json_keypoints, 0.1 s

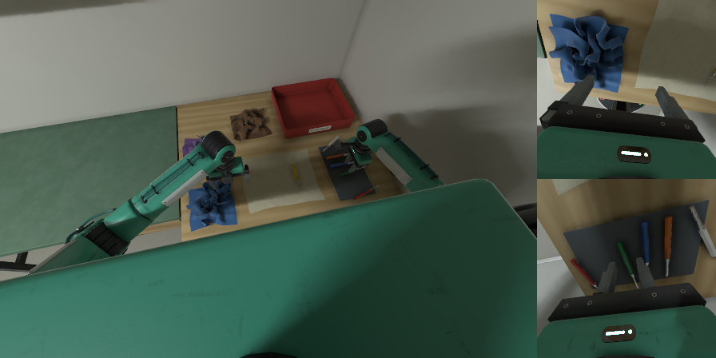R 491 -445 77, 0 0 -100, 100 -1 0, 35. L 478 45 150, -1 0 -100, 0 -100 0, 110. Base. Head -12 62. Camera 117 -16 832, 45 -10 -89, -21 -98 0
{"right": {"points": [491.0, -445.0, 196.9, 463.3, -444.6, 77.0, 518.5, -445.2, 76.9]}, "left": {"points": [479.8, 44.4, 269.7, 478.4, -20.2, 149.5, 478.4, 109.8, 149.9]}, "base": [0.0, 0.0, 0.000], "head": [-0.215, 1.089]}

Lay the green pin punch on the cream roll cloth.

{"right": {"points": [488.6, -457.4, 188.7, 460.9, -459.8, 68.7, 515.9, -454.6, 68.6]}, "left": {"points": [479.8, 44.7, 269.9, 478.4, -20.0, 149.7, 478.4, 110.0, 150.0]}, "base": [0.0, 0.2, 0.000]}
